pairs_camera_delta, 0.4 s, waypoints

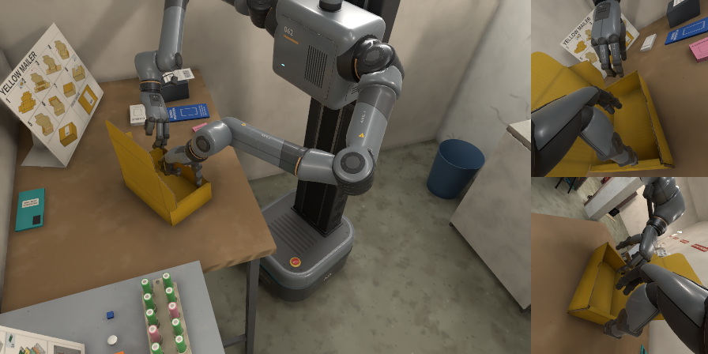R -342 -121 1221, -33 82 48, 52 58 -63, 62, tips 17 7 124, 27 85 125, 6 85 125, -13 40 66. L -239 -6 1153, -9 70 71, 91 34 -22, 83, tips 17 3 123, 28 -96 125, 6 -97 125, -13 -40 66. Base. Camera 1743, 5 -69 -72

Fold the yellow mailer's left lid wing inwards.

R: position x=+31 y=+81 z=-9 rotation rx=+9.8 ry=+19.6 rz=-2.9 grip=-4 thumb thumb_x=+0 thumb_y=+2 thumb_z=-1 index index_x=+0 index_y=+0 index_z=+0 middle middle_x=+0 middle_y=-1 middle_z=+0 ring ring_x=+0 ring_y=+0 ring_z=+0 | L: position x=+70 y=+21 z=-57 rotation rx=-13.0 ry=-2.0 rz=+10.4 grip=+13 thumb thumb_x=+0 thumb_y=+10 thumb_z=-2 index index_x=+1 index_y=-9 index_z=-1 middle middle_x=+0 middle_y=-10 middle_z=+0 ring ring_x=+0 ring_y=+0 ring_z=+0 | base forward=+0 left=+0 turn_left=+0.1
